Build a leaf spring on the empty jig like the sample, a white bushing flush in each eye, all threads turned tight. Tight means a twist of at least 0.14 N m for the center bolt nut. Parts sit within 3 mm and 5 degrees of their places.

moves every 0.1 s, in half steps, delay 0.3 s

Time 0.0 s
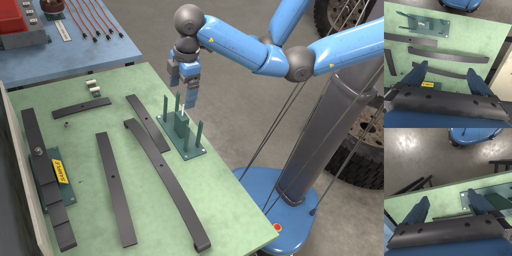C545 R516701520500600500545500411094e595656525 L508648429500600500545500410094e584613429

hold
R509496486500492500500 L510506494500506509500
R521490466497478501500 L525516481499514520500
R534484443496462500500 L547528467500524524500
R545478424496450500500 L566536454496534522500
R552476414493444501500 L576544448494540517500
R554478411493440501500 L579546447493540510500
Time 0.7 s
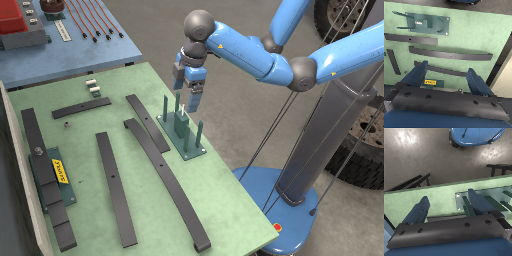C545 R520700513500600498559499419094e598656524 L513651425488599500534505406094e593626427

R551478411493440501500 L579546447491540505500
R549478412493442501500 L578546449491540500500
R549478412492442503500 L579546451492540498500
R551476411491440505500 L580546449493540497500
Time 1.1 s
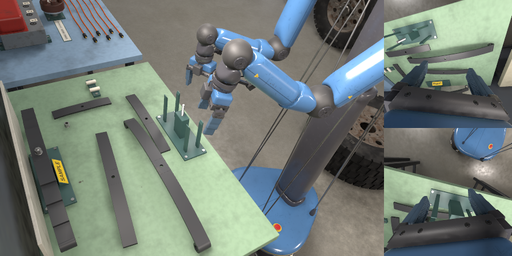C545 R531694494500600494588497453094e604657523 L530661413479598501504501400094e612642423

R553476412491440505500 L583546447494540495500
R554476410491442505500 L583546447494540495500
R551476411493444505500 L582546448495540493500
R548478414493444505500 L581546450497540492500
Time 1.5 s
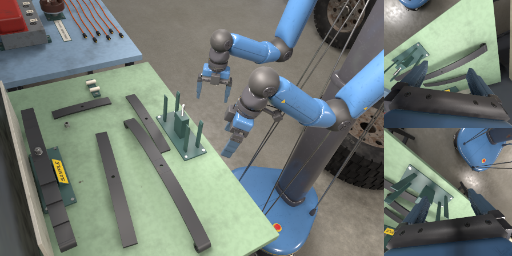C545 R543689474501599489600499497094e606657521 L548672402481598502473497404094e628651420

R538482430493454505500 L581546450497540492500
R528488451494468504500 L581546450499540493500
R516492470495480502500 L583546451502542492500
R506496487 L583544451503542493500
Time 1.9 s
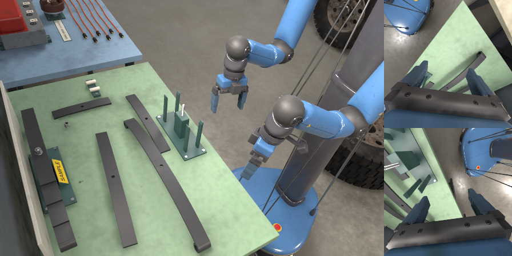C545 R552685458502599485594503534094e605657518 L564681392486599504448496415094e638654420

R502498496500498500500 L581544450504540495500
L579544451503538499500
L564536460501532503500
L544526472499524502500
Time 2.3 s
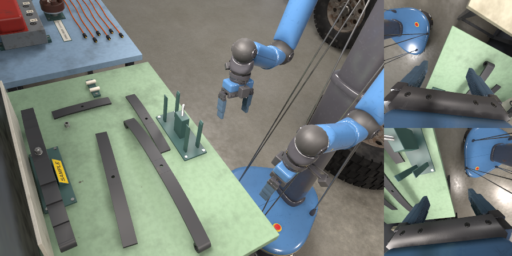C545 R555684452502599483589506545094e604657516 L585692379493599511421501438094e650656420

L526514483497514501500
L512506493500506500500
hold
hold
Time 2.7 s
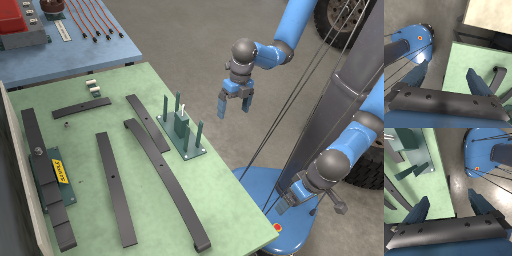C545 R555684452502599483589506545094e604657516 L596698372493599513411500454094e654657421

L500500500
hold
hold
B501499500
B505496500
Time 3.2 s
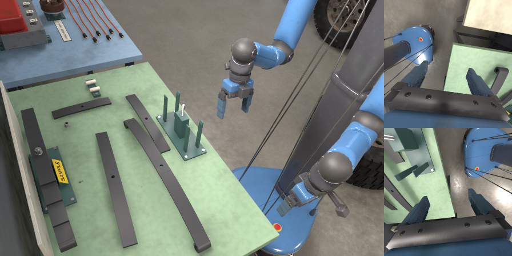C545 R555684452502599483589506545094e604657516 L596699372494599513411500455094e654657421

B510493501
B514489501
B518486502
B523482502
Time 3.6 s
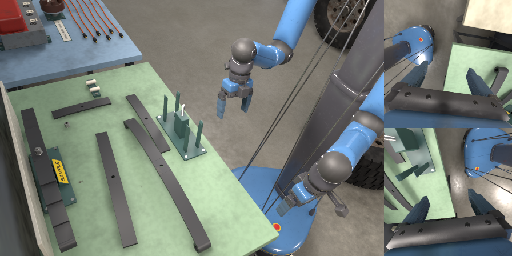C545 R554683452502599483589506545094e603657516 L595699372493599513411500454094e653657421

B527480502
B529477502
B531475503
B534474503
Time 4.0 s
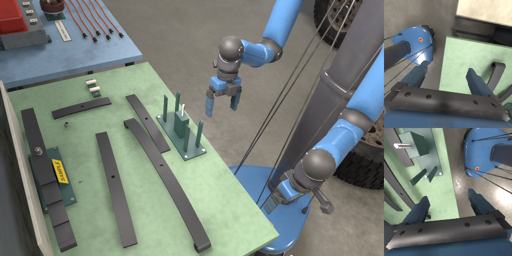C545 R541684454502599483589506546094e589657518 L582699374493599513411500454094e640657424

B536473503
B537472503
B538471503
B538471503
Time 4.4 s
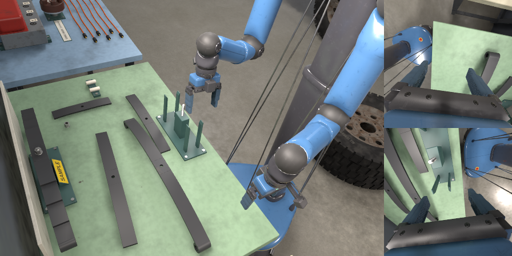C545 R523683457502599483588506547094e570657521 L565699377493599513412500453094e622657427

B537471503
B536472503
B534474503
B531476503
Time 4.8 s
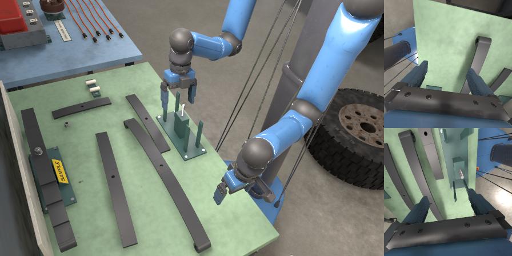C545 R504684459503599483588506547094e554657524 L547699380493599513412500452094e606657430

B528478503
B526480502
B523483502
B518486502
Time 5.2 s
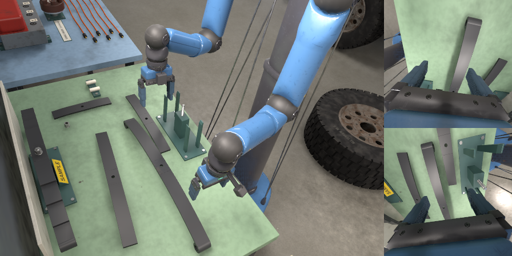C545 R486684462503599483587505548094e535657527 L530699383493599513413500452094e588657434

B513490501
B509493500
B505496500
hold
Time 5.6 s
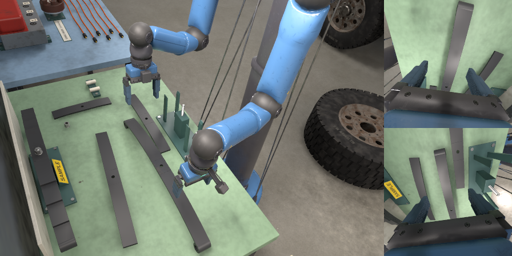C545 R474684463503599483587505549094e521657529 L518699384493599513413500451094e574657436

hold
hold
hold
hold
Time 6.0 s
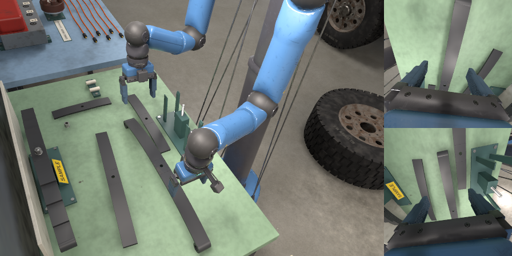C545 R473684463503599483587506549094e519657529 L517699384493599513413500451094e572657436

R499504497500500500468 L497502501500500500468
R503522486501500498500 L494516499
R508542472 L491534495
R512562456503500499500 L488550493
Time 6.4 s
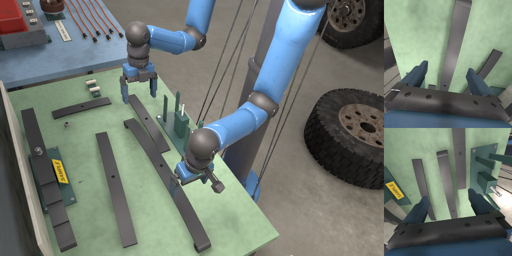C545 R473684463503599483587506549094e519657529 L517699384493599513413500451094e572657436

R513578446504500497500 L486556493
R513586446504500497500 L488546493498500499500
R512584452504500497500 L490530497
R509566471 L494516499
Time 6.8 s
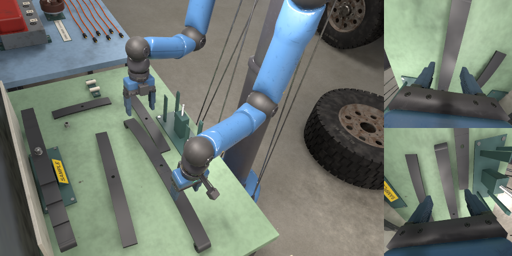C545 R475697454505599486587503549063e518656525 L514709383493599513413500451062e571657435

R504546488501500498500 L497506501
R501526498
R500508500
hold
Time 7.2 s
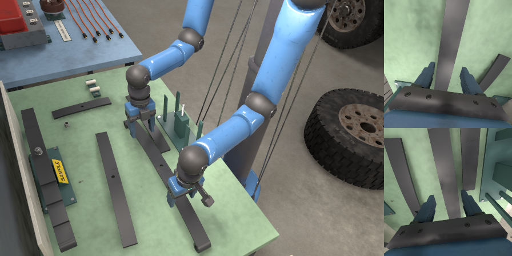C545 R477713447507599489587500549062e516655521 L512714383494599512413500451062e571657435

R500500500 L501500498
hold
hold
R506512501 L506514501
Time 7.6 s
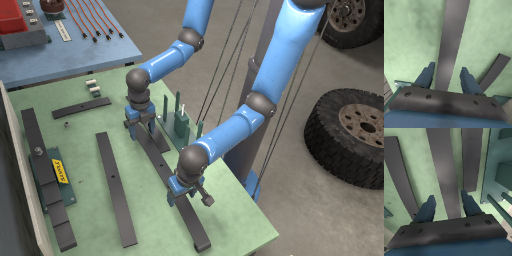C545 R477714447507599488587500549062e516655521 L513714383494599512413500451062e571657435

R512524499498500499500 L511526501
R509528500 L508530502
R503528499 L504530500
R500526500 L500528500
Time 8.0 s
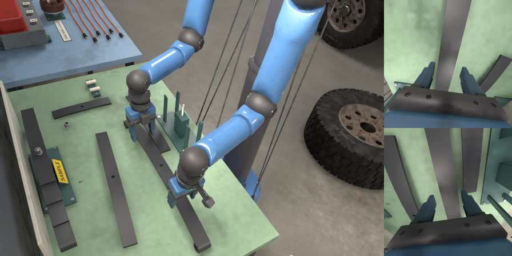C545 R478717447507599488587500549062e517655521 L514717383494599512413500451062e571657435

R500522500 L500522500
R500512500 L500512500
hold
hold
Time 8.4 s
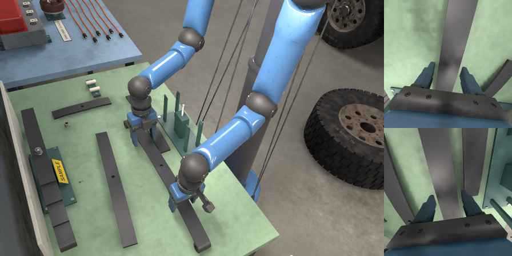C545 R478722447507599488587500549062e517655521 L514722383494599512413500451062e571657435

R502500501500500500474 L502500501500500500474
L500500500
R500500500
hold
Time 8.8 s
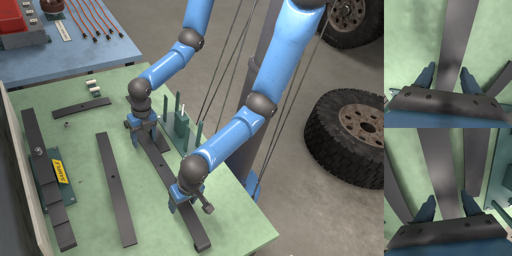C545 R478723447507599488587500549062e517655521 L514723383494599512413500451062e571657435

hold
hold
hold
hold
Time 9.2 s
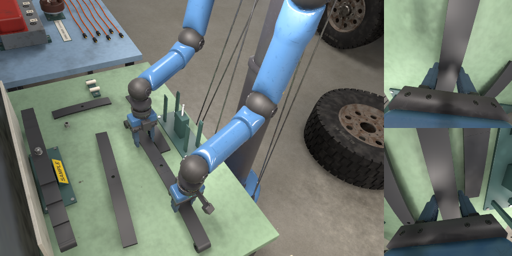C545 R478723447507599488587500549044e517655521 L514723383494599512413501451044e571657435

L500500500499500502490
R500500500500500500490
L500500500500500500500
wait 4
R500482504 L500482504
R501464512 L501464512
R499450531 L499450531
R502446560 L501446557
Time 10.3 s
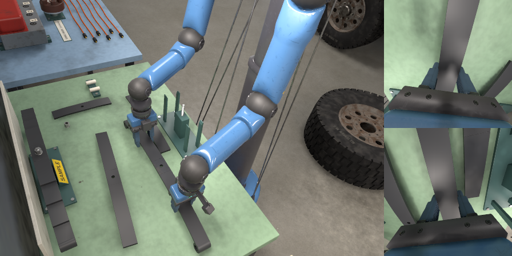C545 R479722447507599488587499549044e517655522 L514723384494599513413501451044e572657436

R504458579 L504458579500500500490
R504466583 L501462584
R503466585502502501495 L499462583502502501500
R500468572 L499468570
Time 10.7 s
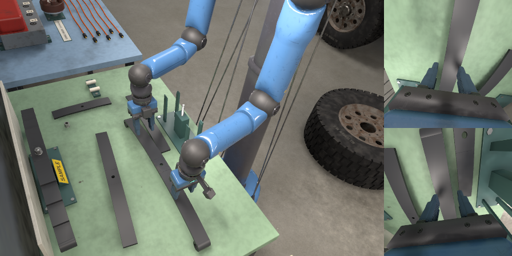C545 R478712458507599487587500549041e521657530 L514712394493599512413500451043e577658442

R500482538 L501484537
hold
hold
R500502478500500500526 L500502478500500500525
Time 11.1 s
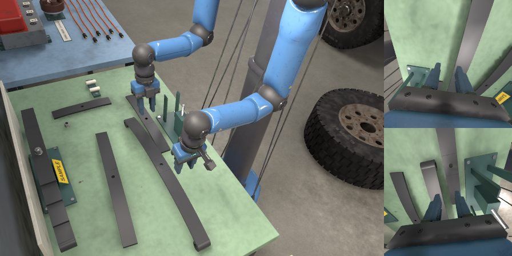C545 R479705473506599487588501548034e528658539 L514706409493599512412500452037e583658447

R498502456 L500502457
R499506434 L499504434
R498510418 L498508418
R499516416 L498514413
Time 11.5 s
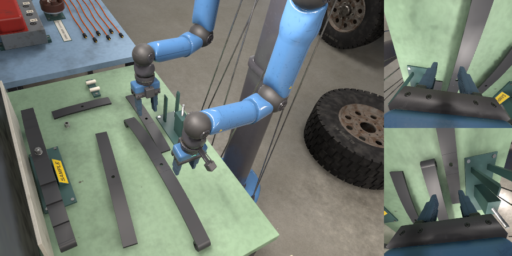C545 R479706468506599487588501548062e526658536 L514706404493599512412500452062e581658446

R499522425501500498500 L500522423
R500528453 L501528455
R500528482 L501528485
R502518501 L501516498498498499500
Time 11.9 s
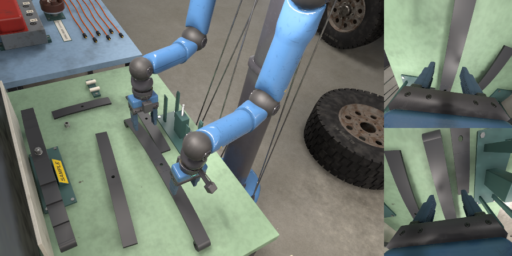C545 R478710450507599488588500548062e518656524 L514710386493599513412500452062e573657437

R501506503 L501506503
R501502503 L501502503500500500500
hold
L499500497
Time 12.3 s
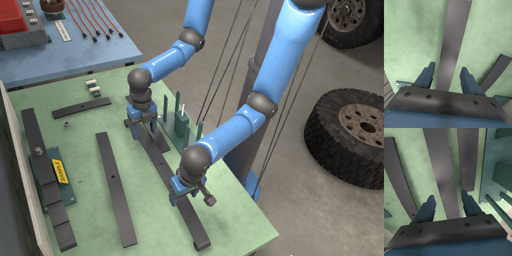C545 R478714448507599488588500548062e517655522 L514714384493599512413500451062e572657436

hold
hold
hold
L501498503
